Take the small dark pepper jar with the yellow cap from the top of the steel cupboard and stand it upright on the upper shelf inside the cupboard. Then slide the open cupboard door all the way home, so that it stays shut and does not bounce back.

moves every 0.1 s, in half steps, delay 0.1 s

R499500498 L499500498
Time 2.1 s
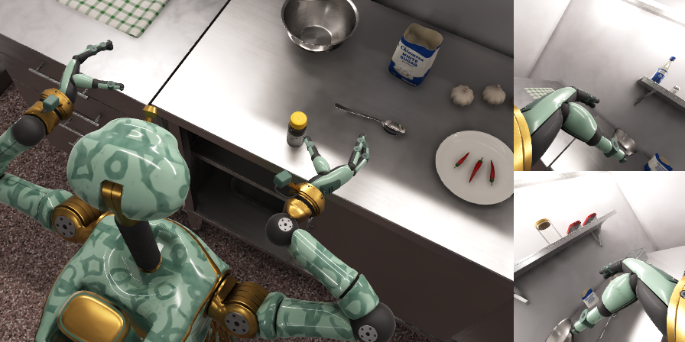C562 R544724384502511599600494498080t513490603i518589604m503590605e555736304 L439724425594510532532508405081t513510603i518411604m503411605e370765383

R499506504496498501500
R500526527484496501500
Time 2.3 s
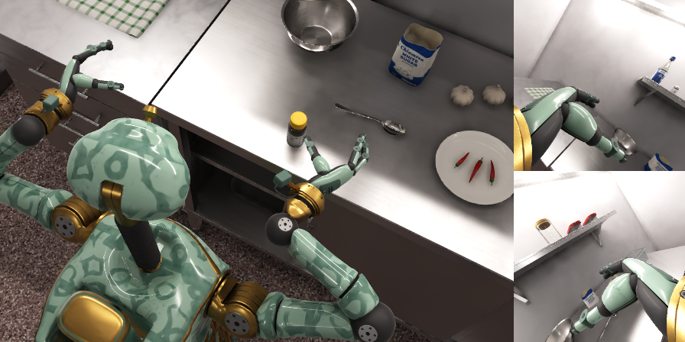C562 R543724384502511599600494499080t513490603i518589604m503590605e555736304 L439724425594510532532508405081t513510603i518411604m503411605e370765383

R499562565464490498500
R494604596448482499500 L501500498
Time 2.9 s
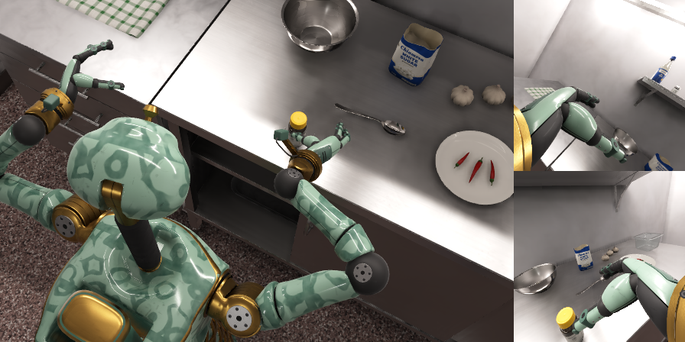C562 R541761411486562577598498520080t513490603i518589604m503590605e554733324 L439724426594510532532508405081t513510603i518411604m503411605e370765383

R491576519474488497500e489506541
R496530501489494499500
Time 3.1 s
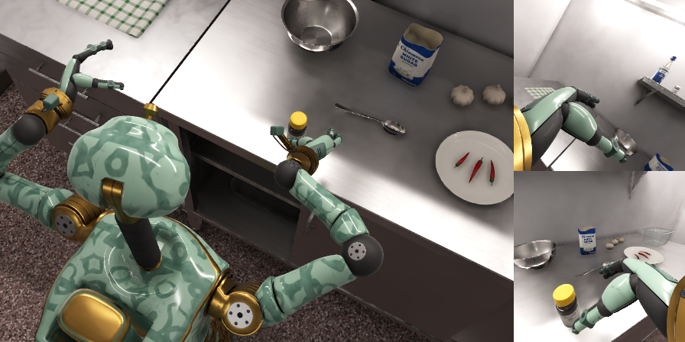C562 R539774415483573567597500526080t513490603i518589604m503590605e553734332 L439724426594510532532508405081t513510603i518411604m503411605e370765383

hold
R501500496
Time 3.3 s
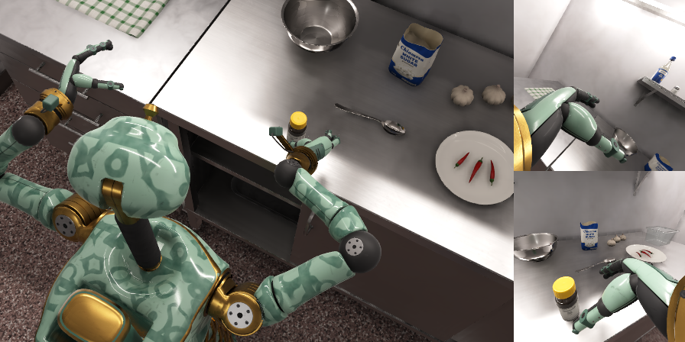C562 R539776415482574564596500527080t513490603i518589604m503590605e552734333 L439724425594510532532508405081t513510603i518411604m503411605e370765383

hold
hold
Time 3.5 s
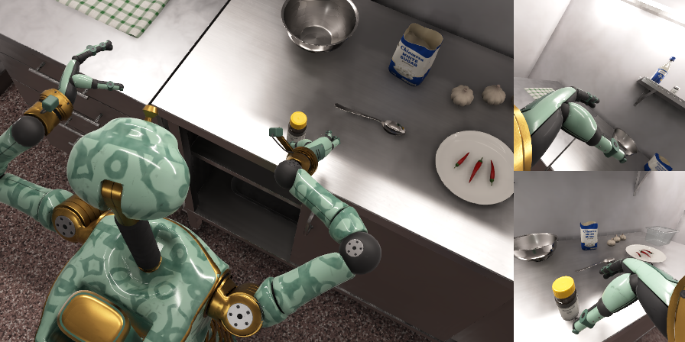C562 R539775415482574564596500527080t513490603i518589604m503590605e552734333 L439724425594510532532508405081t513510603i518411604m503411605e370765383

hold
hold
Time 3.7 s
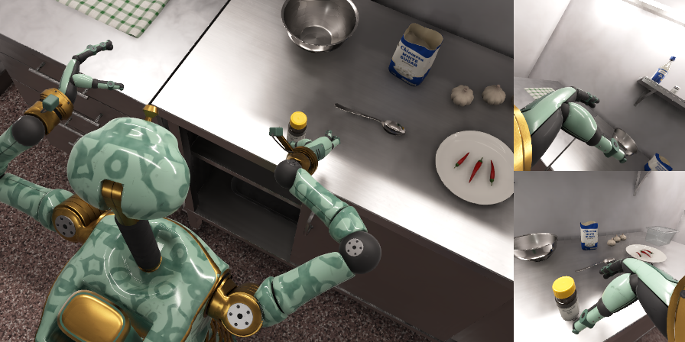C562 R539776415482574564596500527080t513490603i518589604m503590605e552734333 L439724425594510532532508405081t513510603i518411604m503411605e370765383

R501500496
hold
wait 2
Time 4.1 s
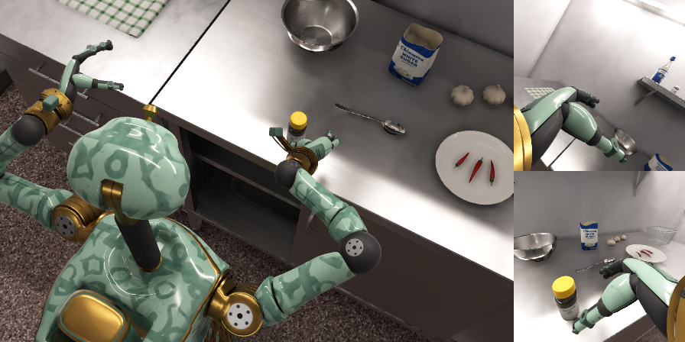C562 R539776415482574564596500527080t513490603i518589604m503590605e552734333 L439724425594510532532508405081t513510603i518411604m503411605e370765383

R497510509t500505501i500495501m500495500
R492522523
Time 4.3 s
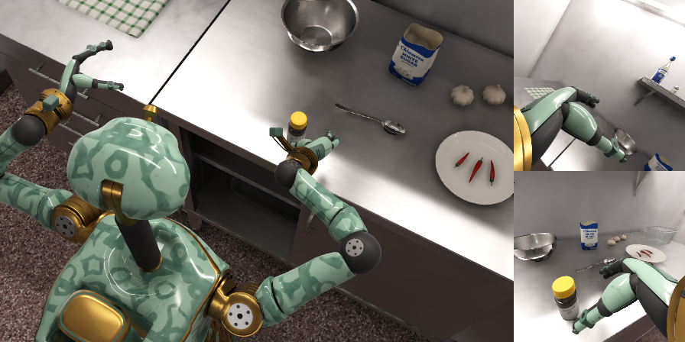C562 R539776415482574565596500527080t513490603i518589604m503590605e552734333 L439724425594510532532508405081t513510603i518411604m503411605e370765383

R490532535i500494501m500495500
R487536541t500506500i500495500m500495500
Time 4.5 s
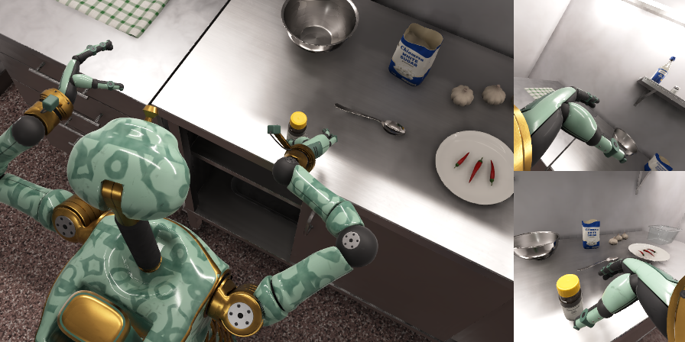C562 R537779419482574564596500527078t513494604i518584605m503585605e551735337 L439724425594510532532508405081t513510603i518411604m503411605e370765383

R488532537t500506500i500495500m500495500
R490526530t500505500i500496500m500495500
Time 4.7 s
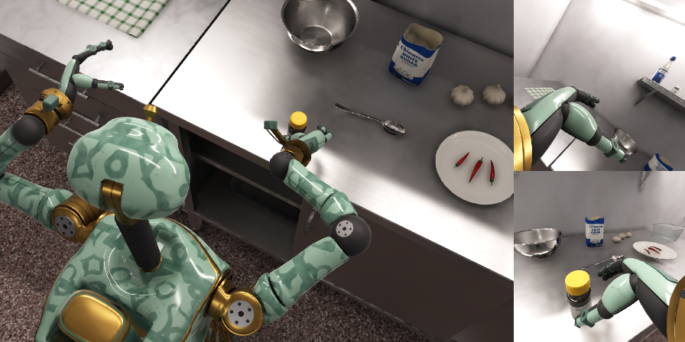C562 R536783424482574564596500527072t513497604i518581606m503583605e549737342 L439724425594510532532508405081t513510603i518411604m503411605e370765383

R494520521t500505500i500496500m500495500
R496514514t500506500i500496500m500495500
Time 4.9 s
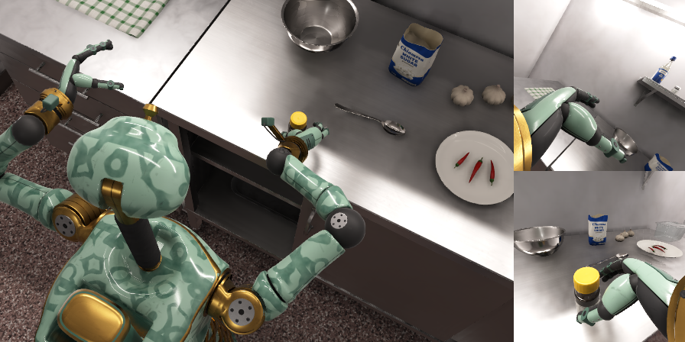C562 R535786427482574564596500527066t513500604i518578605m503580605e548738346 L439724425594510532532508405081t513510603i518411604m503411605e370765383

R497508505i500496500m500495500
Rt500505500i500496500m500495500
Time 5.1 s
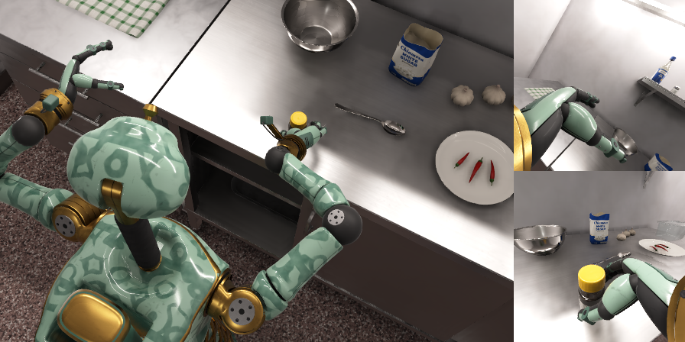C562 R534787429482574564596500527060t513504604i518576605m504577605e547739348 L439724425594510532532508405081t513510603i518411604m503411605e370765383

Rt500505500i500496500m500495500
Rt500505500i500496500m500495500
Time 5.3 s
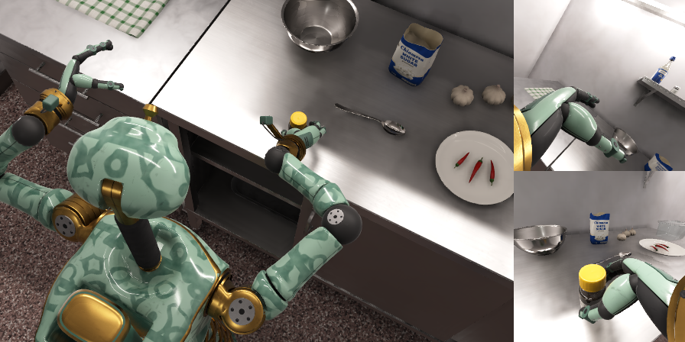C562 R534787429482574564596500527055t513506604i518573605m504574605e547740348 L439724425594510532532508405081t513510603i518411604m503411605e370765383

Rt500505500i500496500m500495500
R499500498t500504500i500496500m500495500
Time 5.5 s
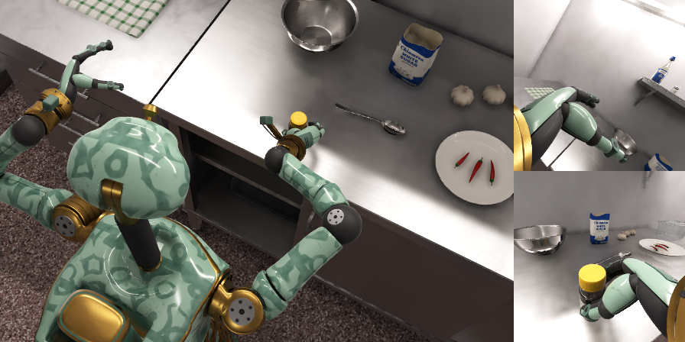C562 R534787429482574564596500527049t513509604i518571605m504571605e547740348 L439724425594510532532508405081t513510603i518411604m503411605e370765383

Rt500504500i500495500m500495500
Rt500504500i500495500m500495500
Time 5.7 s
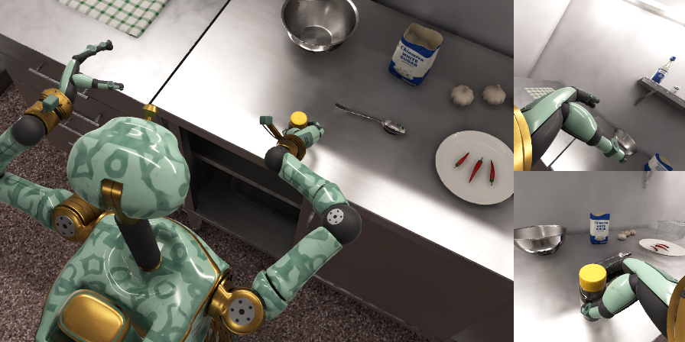C562 R534787429482574564596500527044t513511604i518569605m504568605e546740348 L439724425594510532532508405081t513510603i518411604m503411605e370765383

Rt500504500i500495500m500495500
Rt500504500i500495500m500495500
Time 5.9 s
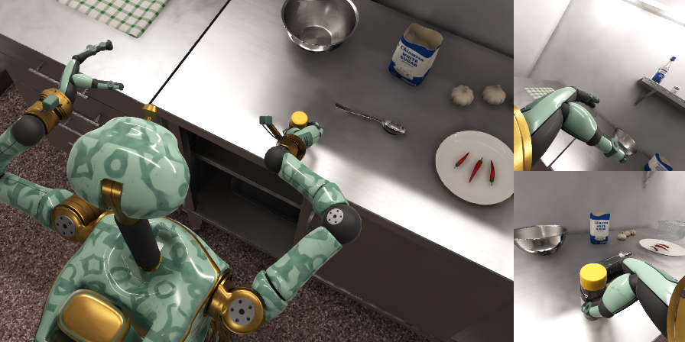C562 R534787429482574564596500527039t513513605i518565606m504565605e546740348 L439724425594510532532508405081t513510603i518411604m503411605e370765383

Ri500497500m500499500
Rt501515497i500491498m500496498
Rt502526494i500485497m500493498
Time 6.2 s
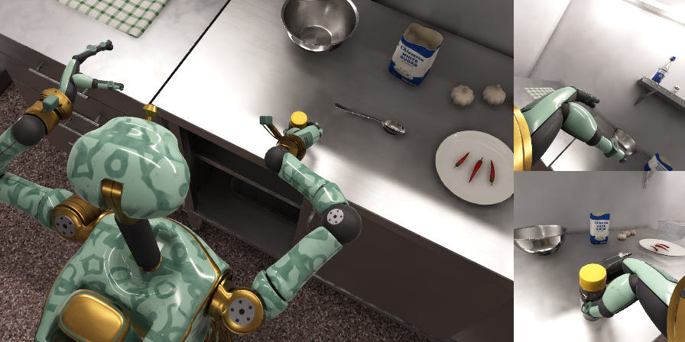C562 R534787429482574564596500527038t513513605i518564606m504564605e546740348 L439724425594510532532508405081t513510603i518411604m503411605e370765383

Rt502528493i500484496m500492498
R501496496t502528492i499482495m500490497
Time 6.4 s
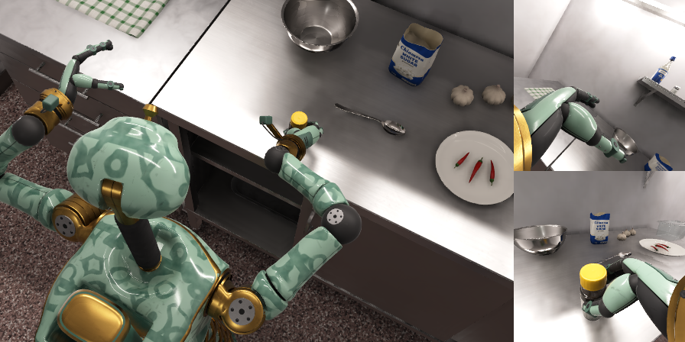C562 R534787429482574564596500527036t513515604i518564605m504564605e546740348 L439724425594510532532508405081t513510603i518411604m503411605e370765383

R494476494i499481495m500489497
R482454489502502499500
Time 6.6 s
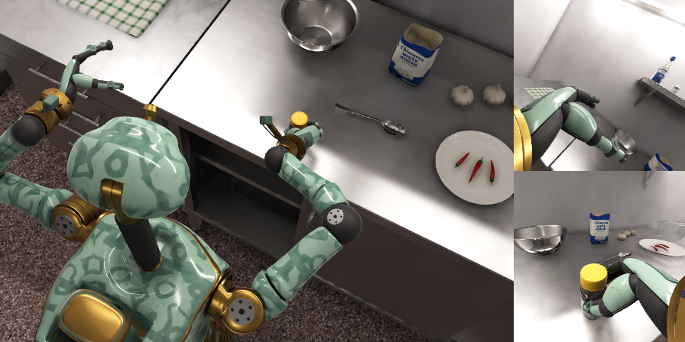C562 R534787429482574564596500527036t512515604i518563605m503564605e546739348 L439724425594510532532508405081t513510603i518411604m503411605e370765383

R454452478502506499500t503527492
R427462466500510500500
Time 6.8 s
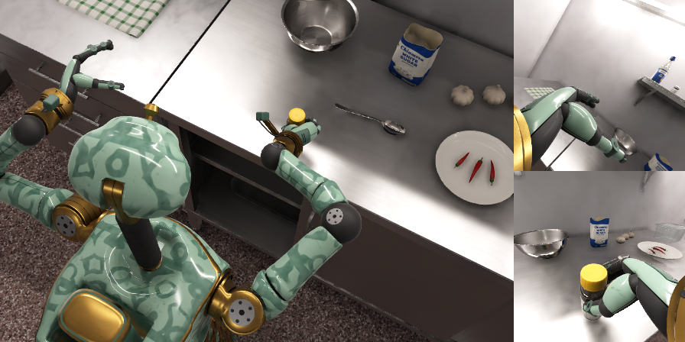C562 R529780427483574565597500525035t512515605i518563605m503563605e544735348 L439724425594510532532508405081t513510603i518411604m503411605e370765383

R410478458500512500500
R401494457501512502500
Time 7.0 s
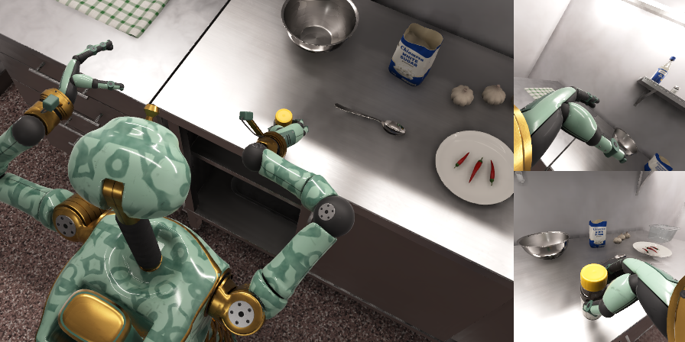C562 R522777424486574566598500522035t512515605i518563605m503563605e542732349 L439724425594510532532508405081t513510603i518411604m503411605e370765383

R399500457501514502500
R402496459500514500500e425492543
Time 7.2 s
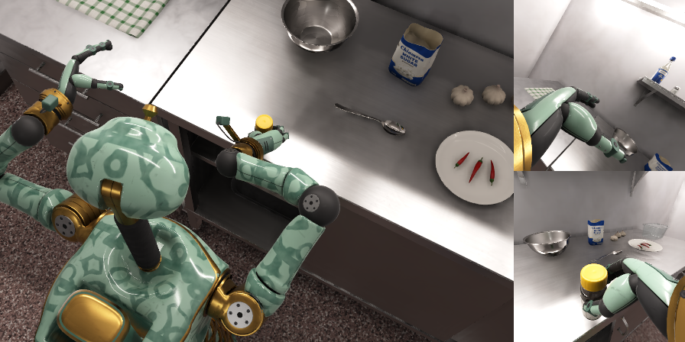C562 R511777419489574567599500517035t512515604i518563605m503563605e536730353 L438724425594510532532508405081t513510603i518411604m503411605e370765383

R412474466500514500500
R428456478499512502500
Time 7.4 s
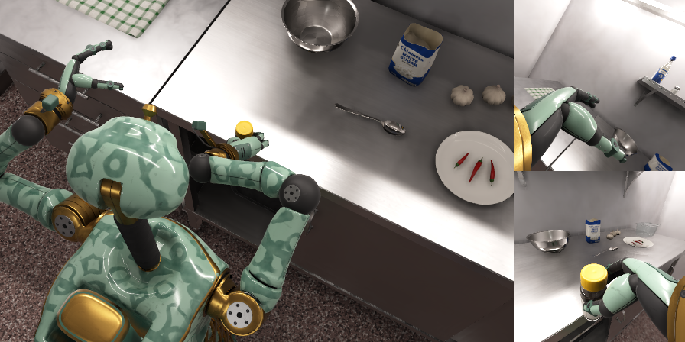C562 R500776415493574567599499511035t512515604i518563605m503563605e527728358 L438724425594510532532508405081t513510603i518411604m503411605e370765383

R455452491499508502500e450474500
R480458498501504502500e468472491
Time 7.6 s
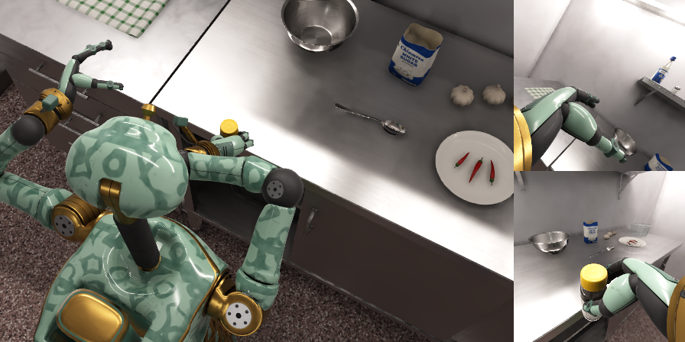C562 R493770414496574567600500507035t512515604i518563605m503563605e520726359 L438724425594510532532508405081t513510603i518411604m503411605e370764384

R494474500e483484493
hold
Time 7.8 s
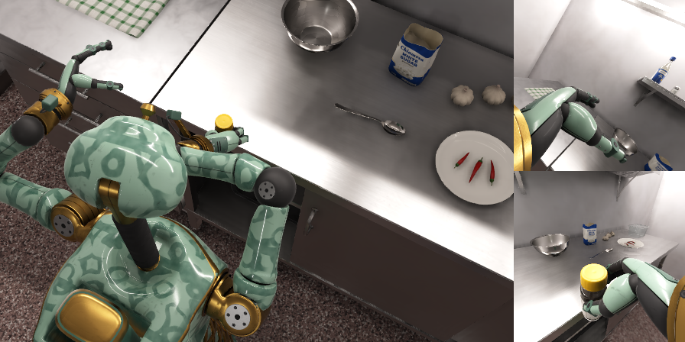C562 R492766414496574567600500506035t512515604i518563605m503563605e517722358 L438724425594510532532508405081t513510603i518411604m503411605e370764383

R501500498500500500500
R501500498
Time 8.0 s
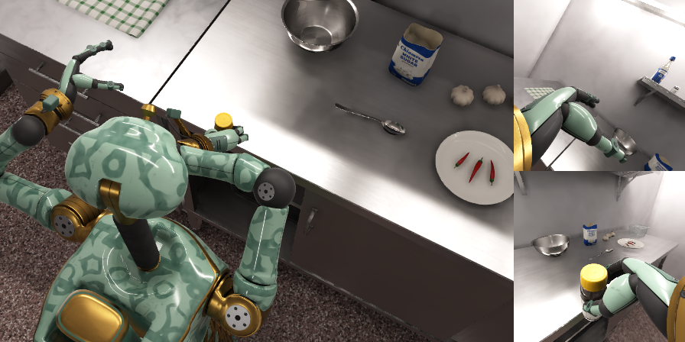C562 R492766414496574567600500506035t512515604i518563605m503563605e516722357 L439724425594510532532508405081t513510603i518411604m503411605e370764384

hold
R501502496 L501502496
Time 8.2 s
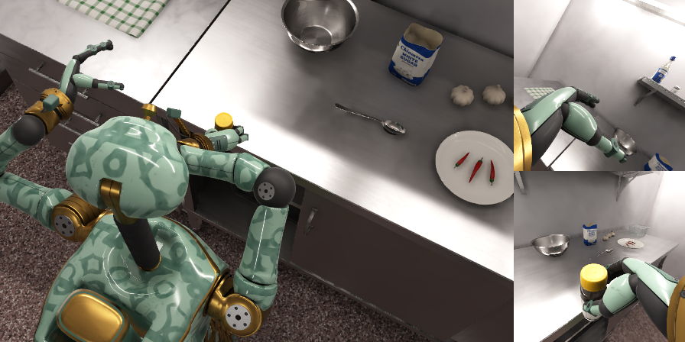C562 R492766414496574567600500506035t512515604i518563605m503563605e516722357 L439724425594510532532508405081t513510603i518411604m503411605e370764383

R501508496e496510501 L501508496e500512500
R503516495t504527492e496518501 L501514496e500518500
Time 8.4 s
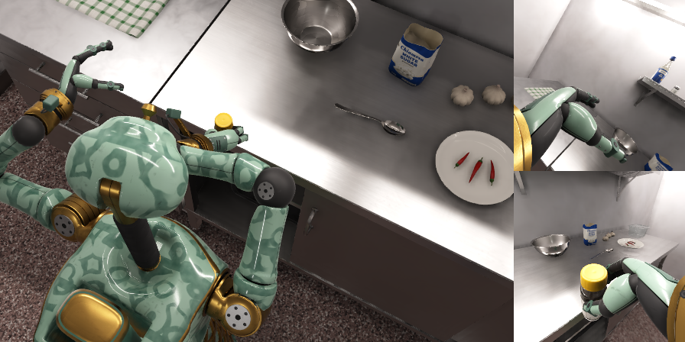C562 R492767414496574567600500506035t512515604i518563605m503563605e516722357 L439724425594510532532508405081t513510603i518411604m503411605e370765383

R503522497e496526501 L501520496e500524500
R501526498e497532503 L501528498e500530500
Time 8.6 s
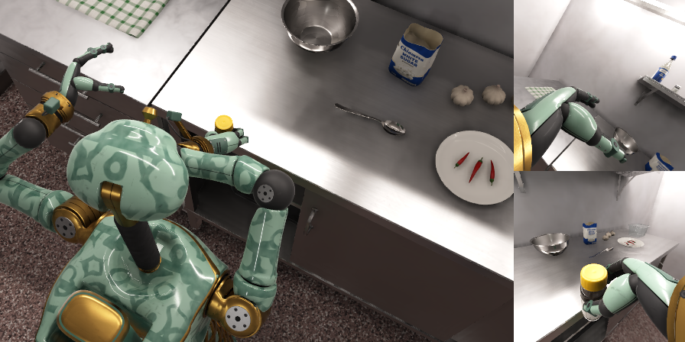C562 R492770414496574567600500506035t513515605i518563605m503563605e516725357 L438727425594510532532508405081t513510603i518411604m503411605e370768383

R499532496e497536503 L501534498e500536500
R501538496e497540503 L501538496e499540498
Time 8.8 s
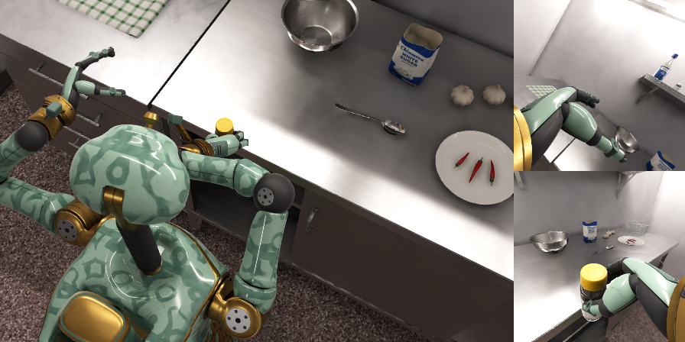C562 R492772414496574567600500506035t513515605i518563605m503563605e516727357 L439730425594510532532508405081t513510603i518411604m503411605e370770383

R501544498e497544503 L501544496e499544496
R501550498e497546505 L501548496e498550494
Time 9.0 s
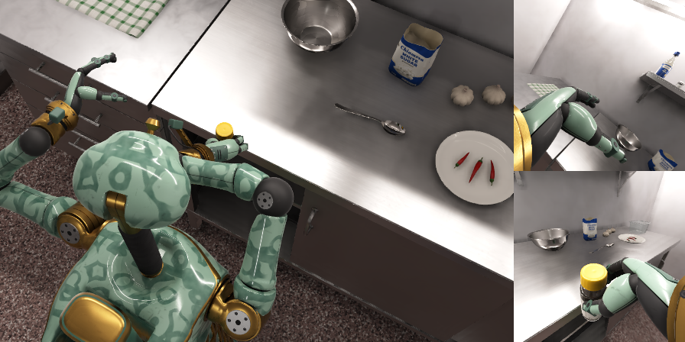C562 R492777414496574567600500506035t513515605i518563605m503563605e516731357 L438735425594510532532508405081t513510603i518411604m503411605e370774383

R501548496e497546505 L501548496e498550494
R501544496e497544503 L503544497e499546498
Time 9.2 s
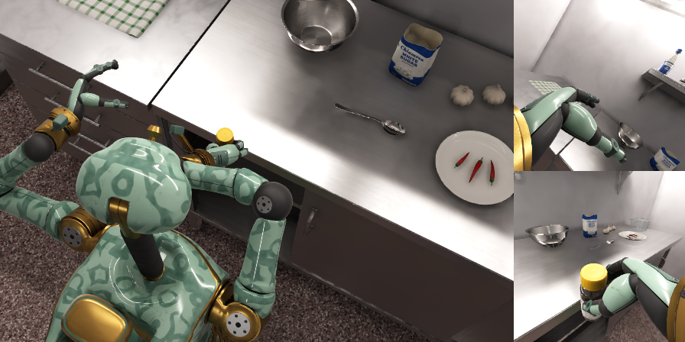C562 R492783414496574567600500506035t513515605i518563605m503563605e516736358 L438741425594510532532508405081t513510603i518411604m503411605e370780383

R501540496e497542503 L503540497e500542500
R501536496e497540503 L501538496e499540498
